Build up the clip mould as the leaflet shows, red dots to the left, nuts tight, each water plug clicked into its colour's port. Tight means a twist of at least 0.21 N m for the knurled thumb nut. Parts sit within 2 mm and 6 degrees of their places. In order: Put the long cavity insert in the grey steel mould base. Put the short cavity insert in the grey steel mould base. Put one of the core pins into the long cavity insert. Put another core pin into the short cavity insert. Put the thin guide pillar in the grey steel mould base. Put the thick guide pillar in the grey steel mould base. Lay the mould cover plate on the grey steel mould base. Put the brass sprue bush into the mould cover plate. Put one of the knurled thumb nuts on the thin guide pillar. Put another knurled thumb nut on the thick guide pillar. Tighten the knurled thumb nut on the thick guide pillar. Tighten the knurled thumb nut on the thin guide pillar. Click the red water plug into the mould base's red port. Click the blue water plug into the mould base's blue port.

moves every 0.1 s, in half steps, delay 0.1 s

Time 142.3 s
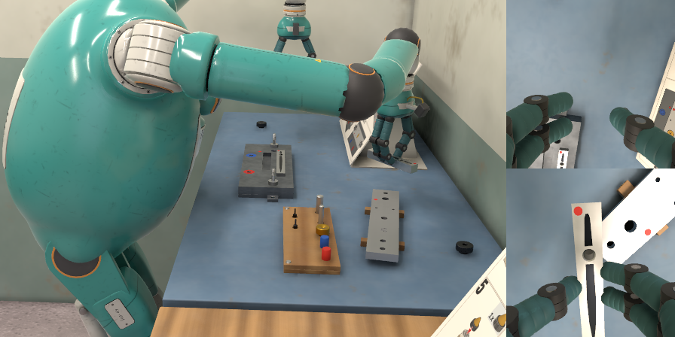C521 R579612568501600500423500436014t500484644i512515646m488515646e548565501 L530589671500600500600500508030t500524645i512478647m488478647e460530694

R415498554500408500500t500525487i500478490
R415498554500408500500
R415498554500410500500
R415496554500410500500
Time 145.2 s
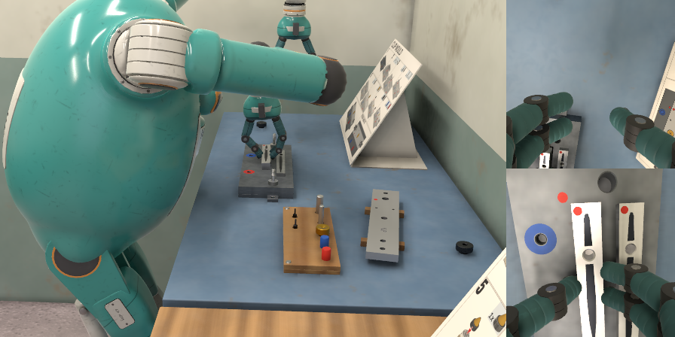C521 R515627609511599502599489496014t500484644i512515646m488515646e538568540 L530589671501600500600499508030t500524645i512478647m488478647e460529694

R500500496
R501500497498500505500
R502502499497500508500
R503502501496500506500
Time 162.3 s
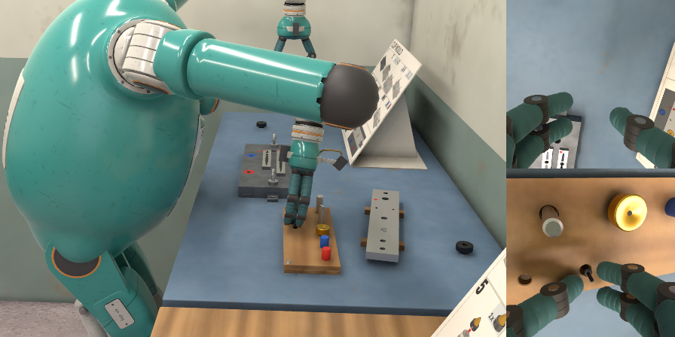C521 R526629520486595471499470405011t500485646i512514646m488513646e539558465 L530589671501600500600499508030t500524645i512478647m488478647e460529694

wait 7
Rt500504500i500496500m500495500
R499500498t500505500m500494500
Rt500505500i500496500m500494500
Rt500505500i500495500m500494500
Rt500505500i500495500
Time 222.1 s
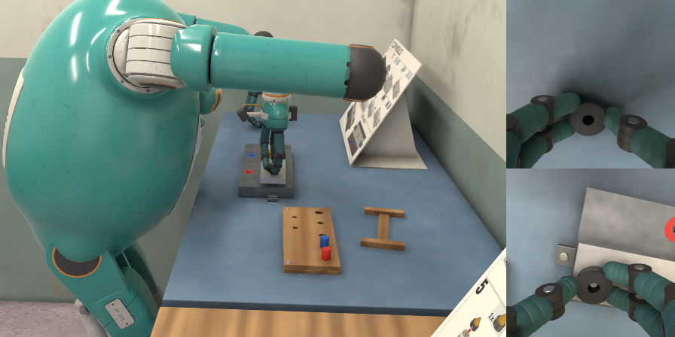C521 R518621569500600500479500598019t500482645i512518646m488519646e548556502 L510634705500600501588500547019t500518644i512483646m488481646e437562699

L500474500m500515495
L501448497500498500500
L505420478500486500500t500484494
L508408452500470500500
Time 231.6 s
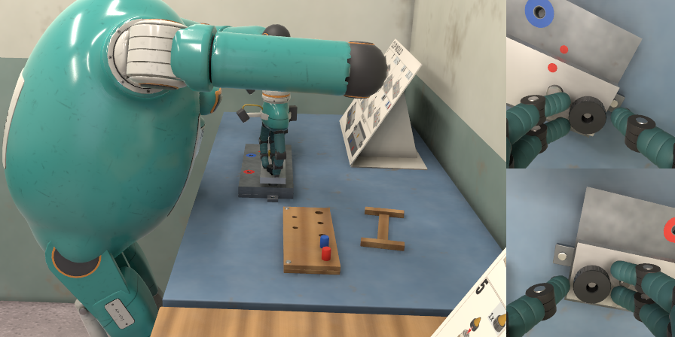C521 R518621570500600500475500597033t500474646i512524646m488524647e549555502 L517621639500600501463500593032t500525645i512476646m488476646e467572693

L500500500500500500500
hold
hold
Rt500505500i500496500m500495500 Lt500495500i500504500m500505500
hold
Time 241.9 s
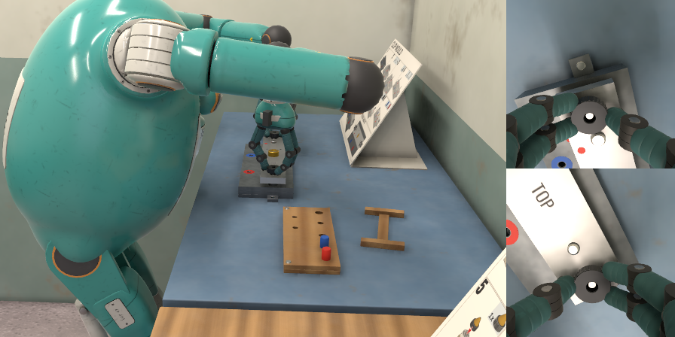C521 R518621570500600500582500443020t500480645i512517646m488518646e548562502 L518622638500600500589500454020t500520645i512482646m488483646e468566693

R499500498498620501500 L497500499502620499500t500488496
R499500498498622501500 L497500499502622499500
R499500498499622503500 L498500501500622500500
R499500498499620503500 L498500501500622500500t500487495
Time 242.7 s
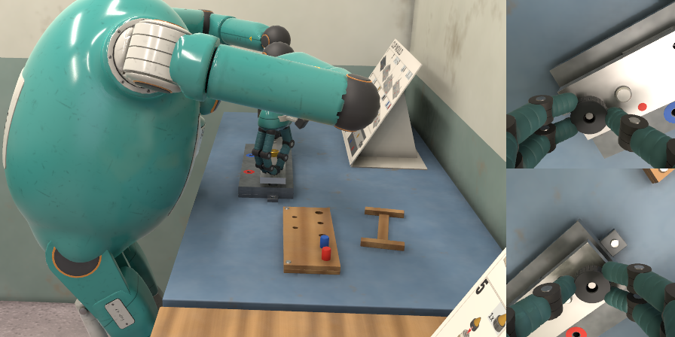C521 R518622570500600500427500431021t500480645i512517645m488518646e546569501 L517622638500600500436500423020t500520645i512481646m488483646e469563694

R499500498498620501500 L500500500500620500500t500486495i500510497m500510497
R499500498498620501500 L500500500502620499500
R500500500499622503500e496518500 L501500502502622499500
R500500500499622503500 L501500502500622500500
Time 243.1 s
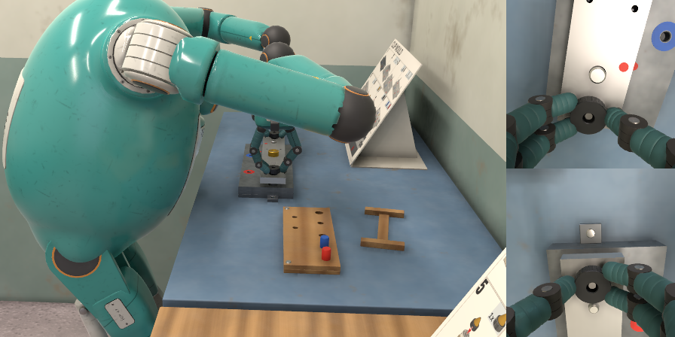C521 R518622570500600500401500513020t500480645i512517645m488518646e545574501 L517622638500600500400500501020t500519645i512481646m488483647e469562694

R500500500498612501500t500512495i500494498m500491497 L501500502500612500500t500490497i500508498m500508498
R500498500500570500500t500504499i500498499m500497499 L500500500500572500500t500497499i500503499m500503499
R500498500500528500500t500499500i500501500m500501500 L500498500t500501500i500499500m500499500
Rt500498500i500501500m500502500 Lt500502500i500498500m500498500
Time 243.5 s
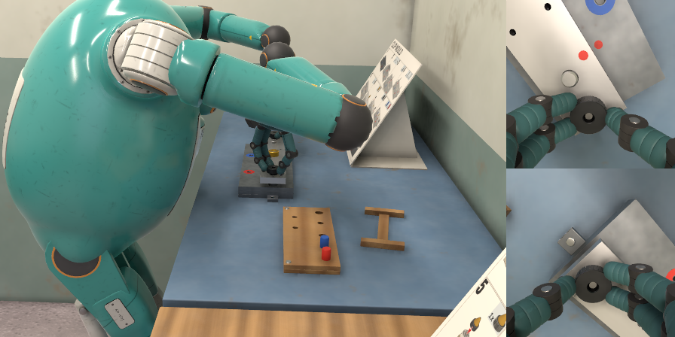C521 R518622570500600500428500569021t500480645i512518646m488519646e544578501 L517622639500600500420500560021t500520645i512481646m488482647e468561694

R500498500500500500500t500496500i500502500m500502500 Lt500503500i500497500m500497500
Ri500503500m500503500 Lt500503500i500496500m500496500
R500500500 Li500497500
Rt500499500m500502500 Lm500496500
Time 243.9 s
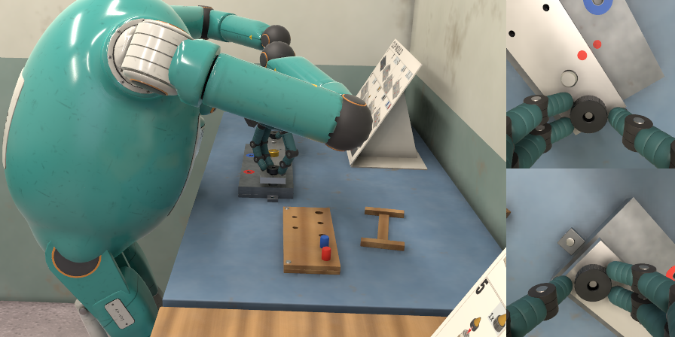C521 R518621570500600500430500571028t500476645i512521646m488522647e544578501 L517622639500600500421500561028t500523645i512478646m488479647e469561694

Rt500499500i500502500 Lt500501500
Rt500499500i500502501m500501500 Lt500501500
R500500500500492500500 L500500500500492500500
R500500500500450500500 L500500500500452500500t500501500e502496499
R501500502502406499500 L499500498500406500500
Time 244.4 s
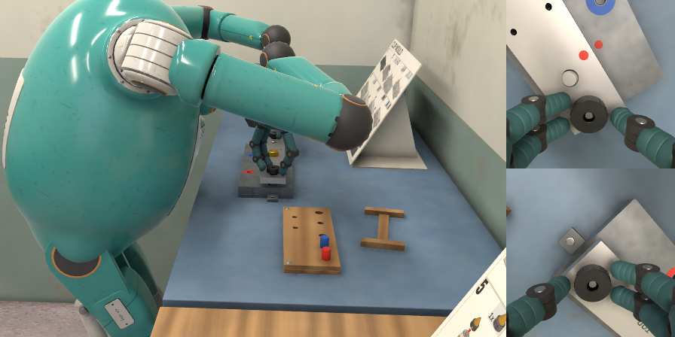C521 R518621570500600500425500566032t500475645i512524647m488524647e544577501 L517622639500600500417500556032t500525645i512476646m488475647e469561694

R501498502501384497500 L499498498500384500500
R500500500501380497500 L500500500500380500500
R500500500501378497500 L500500500500380500500
R500500500502380499500 L502500499498380501500
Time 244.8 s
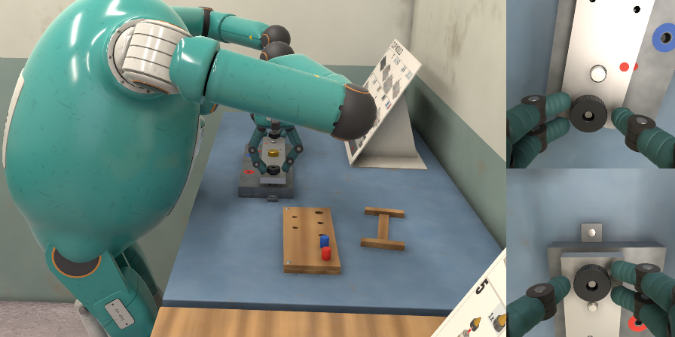C521 R518621570501600500400501499032t500475645i512524647m488524647e546573501 L517622638500600501401500487033t500526645i512476646m488475647e469561694

R498498501500380500500 L502500499498380501500
R498500501501380497500 L500500500500378500500
R498500501501380497500 L500500500500378500500e500500500
R500500500501378497500 L502500499500380500500
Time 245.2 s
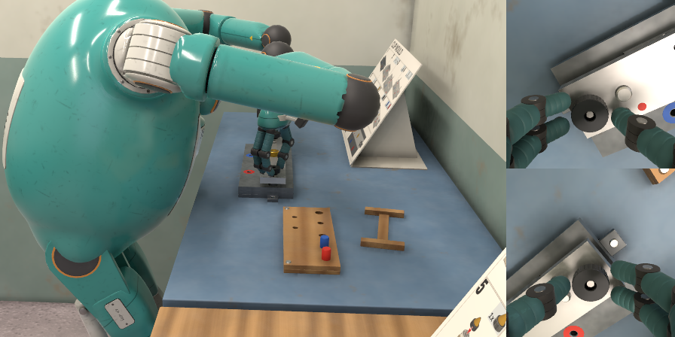C521 R518621570500600500446500416032t500475645i512524647m488524647e547569502 L517622638500600500458500409033t500526645i512476646m488475647e469563694

R500500500502378499500 L502500499500380500500
R500500500502380499500 L500500500500380500500
R500500500501380497500 L500500500500380500500
R500500500501378497500 L500500500500378500500
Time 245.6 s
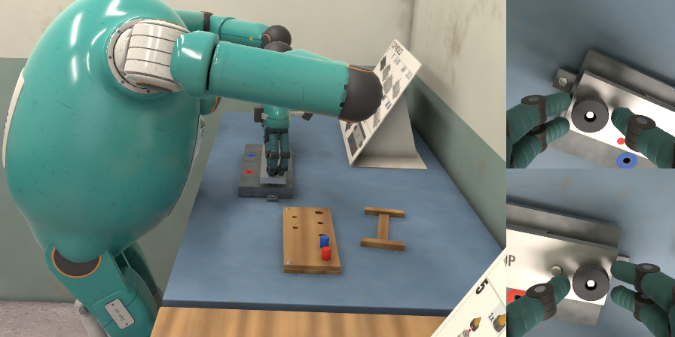C521 R518621570500600500531500405032t500475645i512524647m488524647e547565502 L518622638500600500543500410033t500526645i512476646m488475647e469564694

R498500501501380497500 L500500500500378500500
R499500498499380498500 L501500502500380500500
R499500498499378498500 L501500502500380500500
R500500500502380499500 L500500500500380500500e498504501
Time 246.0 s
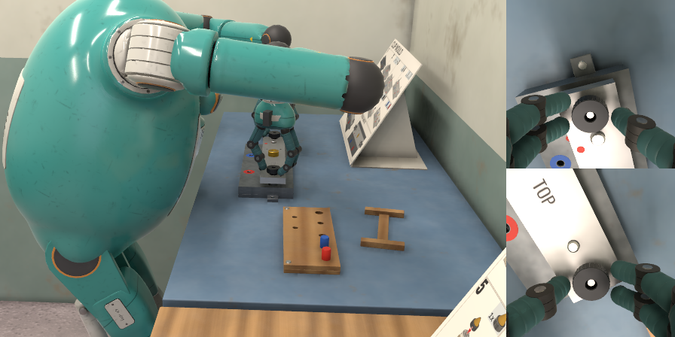C521 R518621570501600500594499465032t500475645i512524647m488524647e548562502 L518622638500600501597500477033t500526645i512476646m488475647e469567693

R499500498502380499500 L500500500500378500500
R501500497502380499500 L500500500500378500500
R500500500502378499500 L500500500498380501500
R500500500501380497500 L499500503498380501500
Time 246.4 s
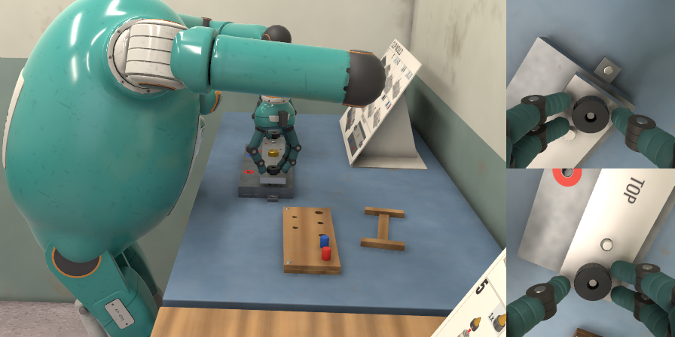C521 R518621570500600501586500550032t500475645i512524647m488524647e548559502 L518622638500600501579500561033t500526645i512476646m488475647e468568693

R502500499501380497500 L499500503500378500500
R502500499499380498500 L498500501500380500500
R502500499499378498500 L499500498500380500500
R500500500502386499500 L499502498500388500500e500504500
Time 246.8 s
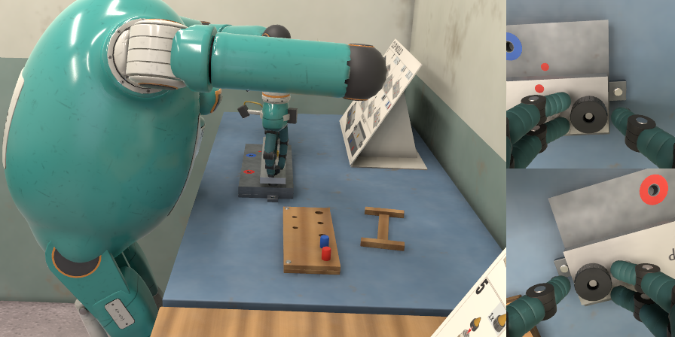C521 R518621570500600500515500599032t500475645i512524647m488524647e548556502 L518622639500600500503500600033t500526645i512476646m488475647e468571693

R500500500502430499500 L500500500500428500500
R500500500500474500500
hold
hold
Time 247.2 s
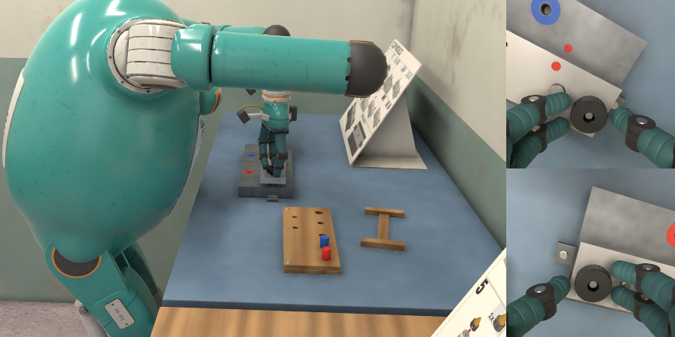C521 R518621570500600500472500596032t500475645i512524647m488524647e549555502 L518622639500600501461500592033t500526645i512476646m488475647e468572693

Rt500504500i500495500m500496500 L500502500500500500500t500496500i500504500m500505500
Rt500505500m500495500 Lt500495500i500505500m500506500
R500502500t500505500i500495500m500495500 L500502500t500495500m500506500
R500502500500508500500t500501500i500499500m500499500 L500502500500508500500t500498500i500501500m500501499
R500502500500550500500t500506498i500495498m500496498 L500500500500550500500t500494498i500504499m500506498
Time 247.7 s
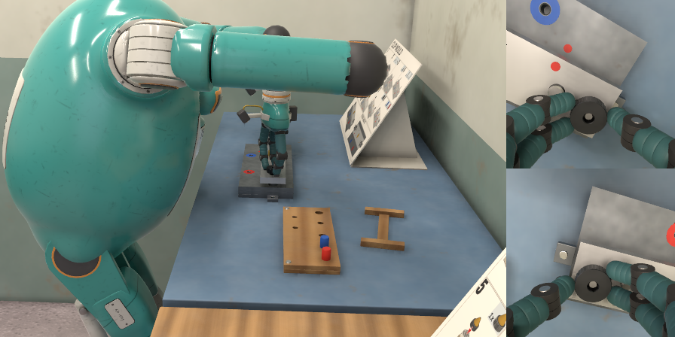C521 R518621570500600500473500596024t500479645i512520647m488520647e549555502 L517622639500600501461500592024t500521645i512480646m488480647e468572693

R498500501498594501500t500513495i500489496m500490496e501504502 L500500500500594500500t500487495i500510497m500511496
R498500501499616503500t500517493i500486495m500487495 L502500499500616500500t500481492i500514495m500515495
R498500501499620503500 L502500499500620500500
R500498500498620501500t500517493i500486495m500488496 L502498499500620500500
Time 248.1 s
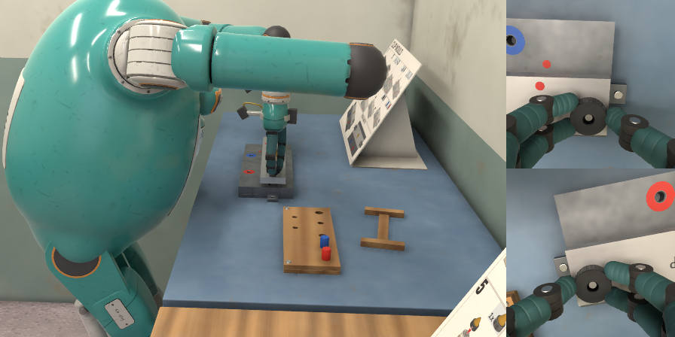C521 R518622570500600500518500598021t500481645i512519646m488518646e549556502 L518622639500600500506500600021t500520645i512482646m488482646e468570693

R500498500498622501500 L500498500500622500500
R500498500500622500500 L499498498502622499500t500483493i500511496
R500498500500620500500e499508498 L499498498502620499500m500513496
R500498500499620503500 L499498498500620500500
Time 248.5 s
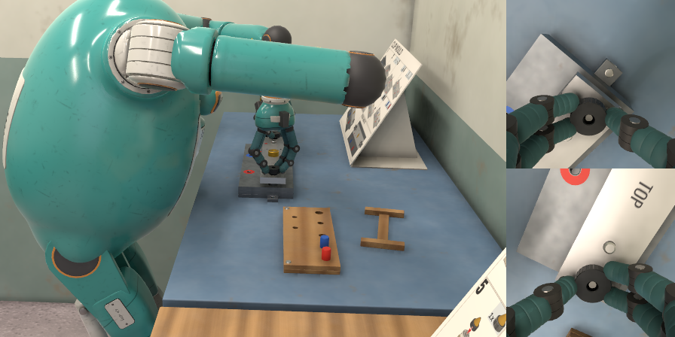C521 R518622570500600500593500538020t500481645i512518646m488517645e548560502 L518622639500600500587500549020t500520645i512483646m488482646e468568693

R500498500499622503500 L499498498500622500500m500512496
R500498500498622501500 L498498496500622500500t500484494
R502498499498620501500 L496498497500620500500
R502498499499620503500m500490497 L497498499500620500500
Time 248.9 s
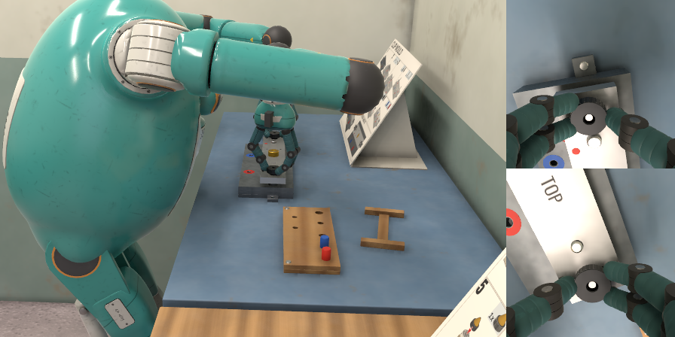C521 R518622570500600500592500462020t500481645i512518646m488517645e548562502 L518622639500600500597500474020t500520645i512483646m488482646e469566693

R502498499501622502500e498510496 L497498499502622499500
R502498499498622501500 L497498499502622499500t500484494i500510497m500511496
R501498497498620501500t500516494i500488496 L496498500500620500500
R501498497499620503500 L496498500500620500500
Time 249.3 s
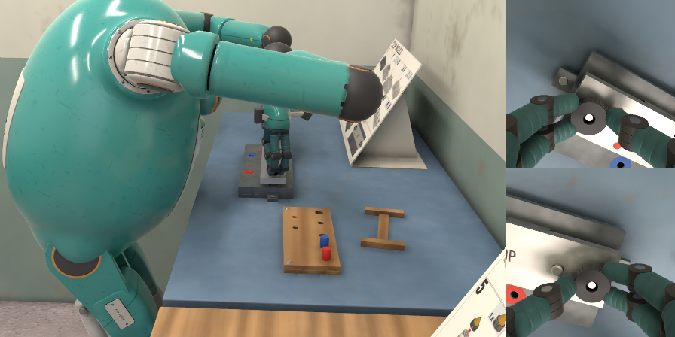C521 R518622570500600500529500404020t500481645i512518646m488517646e547565502 L518622638500600501540500409020t500520645i512483646m488482646e469565694

R499498498501622502500m500491497 L496498502500622500500t500485494
R499498498498622501500t500515494i500489497 L496498502502622499500m500510497
R499498498498620501500m500492497 L496498502502620499500
R499498498499620503500e496514497 L497498504502620499500
